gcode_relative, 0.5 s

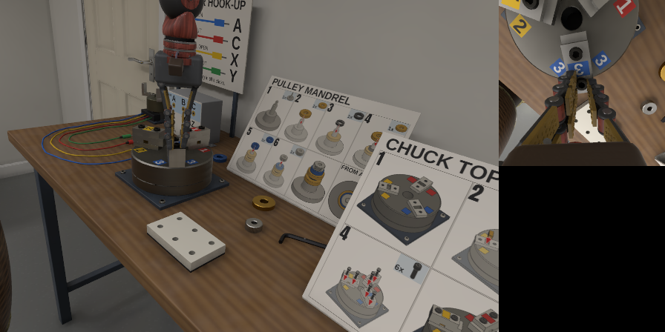R 447 -292 150, 0 0 -100, 49 -87 0, 14. Camera -149 -656 408, 87 28 -41, 35 -93 11

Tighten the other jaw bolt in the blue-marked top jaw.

G91 G1 X0.1 Y0.7 Z0.0 A-0.5 B0.1 C-64.4 S0.0
